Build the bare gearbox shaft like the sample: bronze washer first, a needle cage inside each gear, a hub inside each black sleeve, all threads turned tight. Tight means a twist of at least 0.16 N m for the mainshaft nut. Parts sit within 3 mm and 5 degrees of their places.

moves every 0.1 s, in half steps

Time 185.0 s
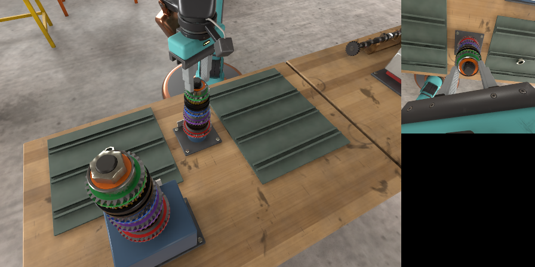C555 R499589349500600500430500429041

hold
hold
hold
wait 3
R486478514501494501500
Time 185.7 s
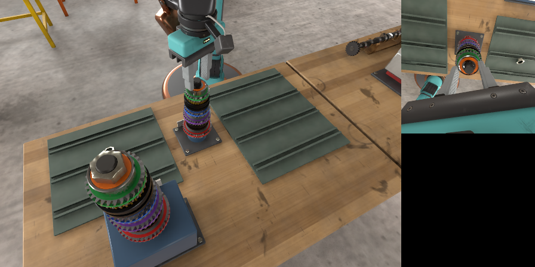C555 R500589349500600500430500429041

R468460524501484501500
R442446533503464503500
R424450531503446506500
R411466521506430508500
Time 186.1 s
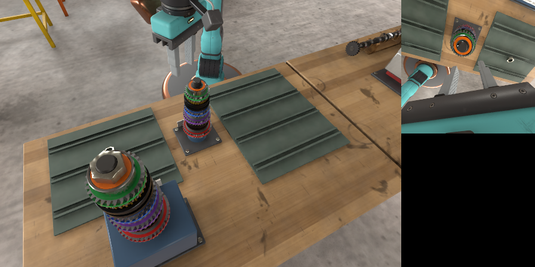C555 R489581354498600501448500415041

R402484510504422510500
R405504499503418511500
R408516490501416513500
R417526487500416514500
